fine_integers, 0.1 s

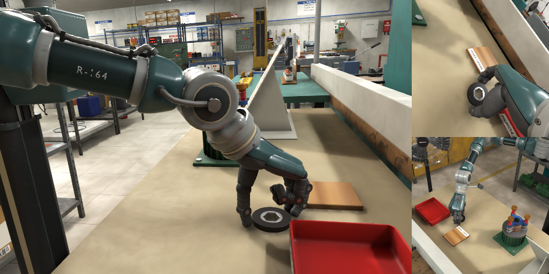R 549 -353 14, 0 0 -100, 92 40 0, 65, tips 15 7 124, 23 87 125, 6 86 125, -10 40 66, -21 39 59. Base. Camera 484 -772 264, -6 96 -28, 100 5 -7
54931,-35324,1420,-17151,-26302,59,6480,1525,680,12416,2313,8670,12526,589,8649,12468,-984,4019,6624,-2130,3865,5933,0,0,0

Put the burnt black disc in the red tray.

54895,-35375,1147,-17127,-26268,155,5650,1525,1280,12416,2412,8066,12526,589,8095,12519,-997,4046,6562,-2100,3869,5947,14,6,1
